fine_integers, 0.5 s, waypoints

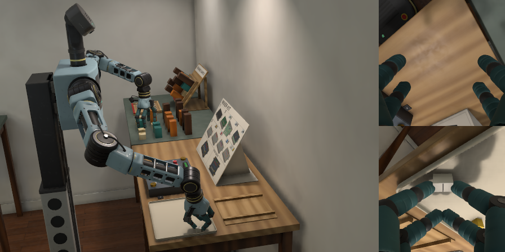R 439 -464 31, 19 29 -94, -83 55 0, 17, tips 19 -15 130, 19 18 131, -19 7 127, -19 -6 127. L 329 332 156, 0 0 -100, 60 80 0, 80, tips 19 48 131, 19 -48 131, -19 -47 131, -19 47 131. Base. Camera 181 -1826 902, 16 93 -34, 98 -18 -4
43893,-46447,3074,-13339,24863,2378,1660,1863,-1499,13042,1857,1781,13089,-1857,674,12708,-1857,-588,12688,32909,33193,15615,9854,29802,-24,8015,1872,4805,13110,1857,-4831,13114,-1857,-4743,13105,-1857,4745,13111,0,0,0

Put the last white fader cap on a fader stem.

43677,-44880,6074,-13338,24864,2382,199,1863,-531,12643,1857,-19,12394,-1857,159,12466,-1857,-22,12385,32891,33211,15625,9997,29645,-15,7966,1870,4827,13108,1857,-4803,13072,-1857,-4781,13101,-1857,4783,13108,8,-9,-1
